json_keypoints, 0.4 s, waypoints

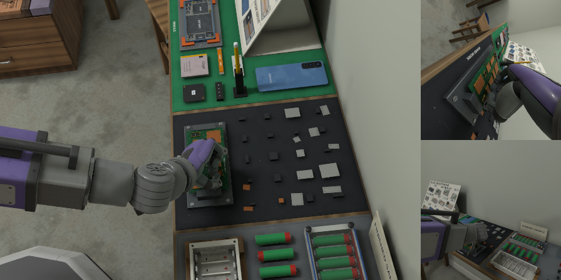R 656 -55 27, 61 -11 -79, 22 97 4, 0, tips 17 38 104, 20 57 104, 6 33 77, -8 29 69, -18 31 62. Base. Camera 553 -608 908, 10 58 -81, 95 -30 -10
{"arm": {"points": [583.2, -41.6, 121.0, 653.9, -64.5, 26.3, 658.4, -45.0, 27.0], "thumb": [17.5, 37.8, 103.7], "index": [19.7, 56.7, 103.9], "middle": [6.5, 33.0, 77.3], "ring": [-7.9, 29.4, 69.4], "little": [-17.6, 31.1, 62.5]}, "base": [0.0, 0.0, 0.000]}

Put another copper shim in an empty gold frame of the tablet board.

{"arm": {"points": [583.3, -41.5, 121.2, 654.0, -64.4, 26.4, 658.5, -44.9, 27.1], "thumb": [17.5, 36.8, 103.7], "index": [19.7, 57.7, 103.9], "middle": [6.5, 33.1, 77.6], "ring": [-7.9, 29.4, 68.4], "little": [-17.7, 31.2, 61.7]}, "base": [0.2, 0.0, 0.000]}
